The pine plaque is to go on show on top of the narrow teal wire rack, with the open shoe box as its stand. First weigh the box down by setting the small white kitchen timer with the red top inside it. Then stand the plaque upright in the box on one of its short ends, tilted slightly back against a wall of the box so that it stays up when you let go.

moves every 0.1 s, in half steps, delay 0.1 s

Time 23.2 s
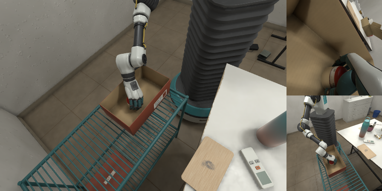C557 R471679354470594485560506420056t515509624i521580626m505579625r488573621l473575609e494596447

hold
hold
R502496499
hold
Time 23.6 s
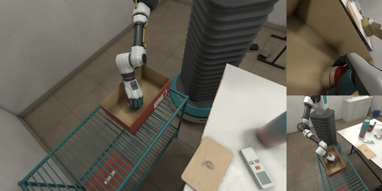C557 R471679354470594485560506420056t515509624i521580626m505579625r488573621l473575609e494596447

hold
Rt501510500i500495500m500496500
R502496501t501500500i500499500m500499500
Rt500498500i500502500m500502500r500502500l500502500
Rt499496500i500504500m500504500r500505500l500505500
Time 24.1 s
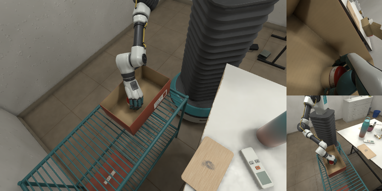C557 R471679354470594485560506420058t516507624i521581626m504579626r488573621l473575609e494596447

Rt499491500i500511500m500513500r500516500l500513500
Rt499485499i500517499m500518499r500518501l500519497
Rt500491500i500513500r500518500
Rm500507500r500511500
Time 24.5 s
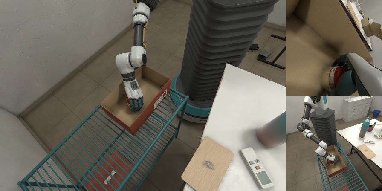C557 R471679354470594485560506420084t515496624i521595626m504594625r488590622l473592608e494596447

Rt500501500i500501500r500506499l500503499
Rl499502499
Rt500501500l499502499
R501496502
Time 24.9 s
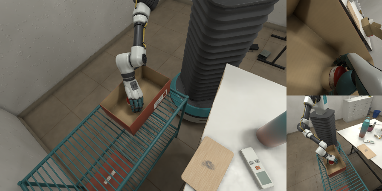C557 R471679354470594485560506420088t515495624i521598626m504598626r488598621l473597606e494596447

Rl500501500
R501496504
R499488504
R498474501
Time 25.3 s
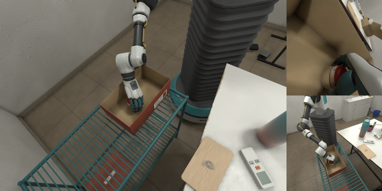C557 R471679355470594485560506420087t515496624i521598625m504598626r488598621l472598605e494596448

R497452497501504498500
R502430494502510494500
R509414486506522487500
R516408474514540475500
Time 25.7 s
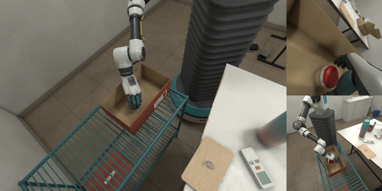C557 R470668354472595488556505417087t515496624i521598625m504598626r488598621l472598606e488588449

R523414465516554467500
R528424463512558466500
R533438466511558466500
R541450469507558462500
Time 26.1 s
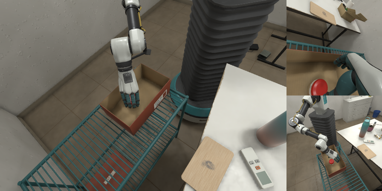C557 R476651348494600504522505403087t515496624i521598625m504598626r488598621l472598606e483578446

R549460469506558460500
R558470468504556459500
R562478467505554457500
R567484466503554455500
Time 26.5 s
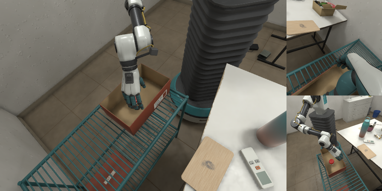C557 R488644341525597505482509402087t515496624i521598625m504598626r488598621l472598606e485581443

R567490466505554456500
R566496468507554456500
R564502469509552457500
R561510471511552457500
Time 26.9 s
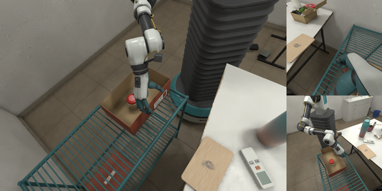C557 R503642333555583492451525417087t515496624i521598625m504598626r488598621l472598606e492591440

R559518472513552458500
R556526475517552459500
R553534477519554460500
R551540478520552462500
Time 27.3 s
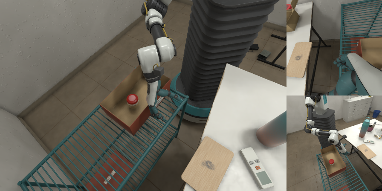C557 R516646326572565475435551444087t515496624i521598625m504598626r488598621l472598606e503603435

R550546480524552463500
R548550479526552464500
R548552479526552464500
R546552481526552464500
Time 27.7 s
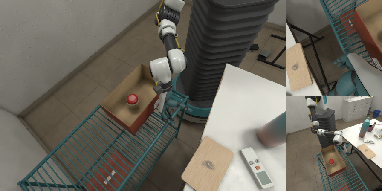C557 R526657321575550456438576481087t515496624i521598625m504598626r488598621l472598606e518612429

R545554482528552465500
R546554481530552465500
R550550467528546471500
R561544443522538477500
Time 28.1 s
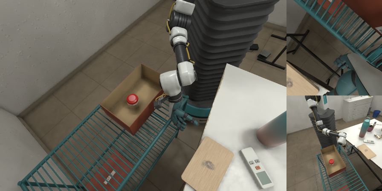C557 R534667316568542440457589515087t515496624i521598625m504598626r488598621l472598606e530615422

R570528434513524485500
R567510439506510495500
R551500457
R535496475501498502500
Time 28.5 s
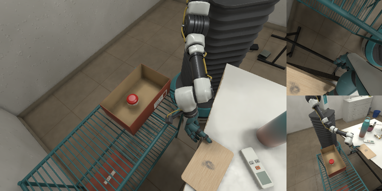C557 R548674303561541432473591531087t515496624i521598625m504598626r488598621l472598606e545609405

R520494489
hold
hold
hold
